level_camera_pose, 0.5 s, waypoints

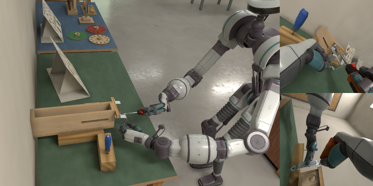R 147 918 1069, -90 17 -40, 27 -51 -82, 36, tips 27 30 154, 30 87 155, 5 85 154. L 52 989 1024, -33 25 91, 94 5 33, 2, tips 21 -47 153, 30 -69 155, 6 -69 154. Base. Camera 1888, 8 60 80, 99 -13 0
R537730517410517460527449418036t500500500i500500500m500500500 L513747506467525591594505533002t500500500i500500500m500500500 B500500500

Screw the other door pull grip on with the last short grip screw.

R542728519410517460527449418020t502528492i499482495m501495499 L513747506467525591594505533000t500477491i500516494m501507497
